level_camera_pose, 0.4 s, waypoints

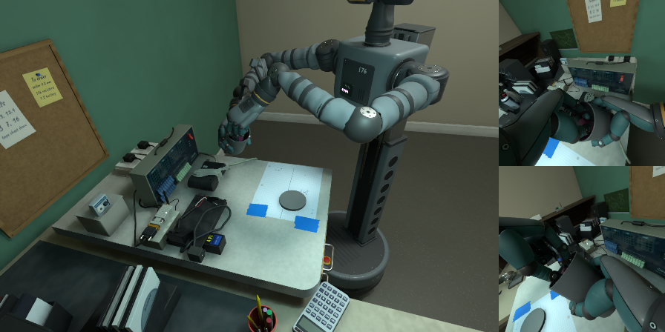R -75 482 737, 39 55 -74, -89 0 -46, 49, tips 15 13 124, 21 79 125, 4 76 125, -12 77 122, -28 86 109. L -69 426 732, -14 94 33, 89 -2 45, 7, tips 15 -34 125, 24 -55 126, 6 -57 126, -10 -40 65, -21 -40 59. Camera 1455, -5 61 79, 100 8 0
R481621434539555426411500454049t500500500i500500500m500500500r500500500l500500500 L483607433486594533589498545007t500500500i500500500m500500500r500500500l500500500

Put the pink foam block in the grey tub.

R481621434539555426411500454034t501530495i500484498m500490498r500492498l501498500 L487599427486594532589498545096t501551496i501448497m500446498r500500501l500501501
